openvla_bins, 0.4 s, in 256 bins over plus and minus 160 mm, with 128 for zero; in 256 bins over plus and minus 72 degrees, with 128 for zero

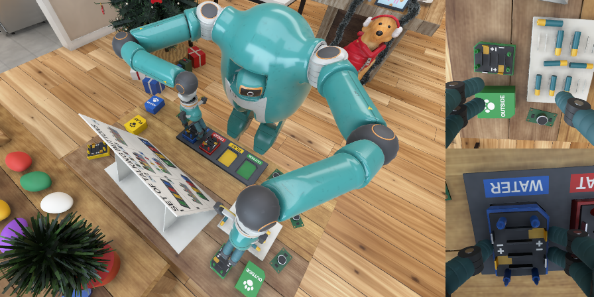R -120 -71 865, -3 58 81, 80 50 -33, 53, tips 0 -35 145, 12 35 146, -12 35 146. L 48 231 541, -4 58 82, 60 -64 48, 71, tips 0 45 146, 12 -43 147, -12 -43 146. Base. Camera 711, 4 -58 -82

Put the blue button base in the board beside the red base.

128 133 135 128 128 128 77 128 128 128 128 128 128 128 128 128 128 128 128 128 128 128 145 128 128 128 128 128 128 128 128 128 128 128 128
